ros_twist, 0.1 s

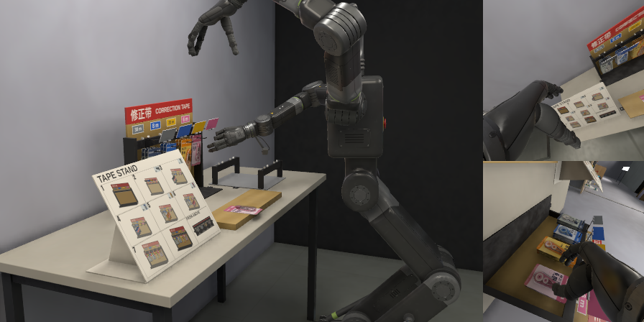R 565 -214 195, 92 -14 -37, 16 99 1, 47, tips 15 16 124, 24 77 125, 6 78 125, -10 40 66, -21 39 60. L 369 364 567, 0 0 -100, -100 0 0, 96, tips 15 12 123, 21 -106 124, 4 -106 125, -13 -107 122, -28 -104 102. Base. Camera -77 1749 542, 26 -95 -19, -97 -26 -1

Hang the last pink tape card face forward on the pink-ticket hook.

right_twist: {linear: {x: -0.122, y: 0.138, z: -0.029}, angular: {x: 0.10, y: 0.61, z: -0.04}}
right_gripper: {position: 0.047}
right_thumb: {thumb_x: 0.000, thumb_y: 0.000, thumb_z: 0.000}
right_index: {index_x: 0.000, index_y: 0.000, index_z: 0.000}
right_middle: {middle_x: 0.000, middle_y: 0.000, middle_z: 0.000}
right_ring: {ring_x: 0.000, ring_y: 0.000, ring_z: 0.000}
right_little: {little_x: 0.000, little_y: 0.000, little_z: 0.000}
left_twist: {linear: {x: 0.000, y: 0.000, z: 0.000}, angular: {x: 0.00, y: 0.00, z: 0.00}}
left_gripper: {position: 0.096}
left_thumb: {thumb_x: 0.000, thumb_y: 0.000, thumb_z: 0.000}
left_index: {index_x: 0.000, index_y: 0.000, index_z: 0.000}
left_middle: {middle_x: 0.000, middle_y: 0.000, middle_z: 0.000}
left_ring: {ring_x: 0.000, ring_y: 0.000, ring_z: 0.000}
left_little: {little_x: 0.000, little_y: 0.000, little_z: 0.000}
cmd_vel: {linear: {x: 0.000, y: 0.000}, angular: {z: 0.00}}
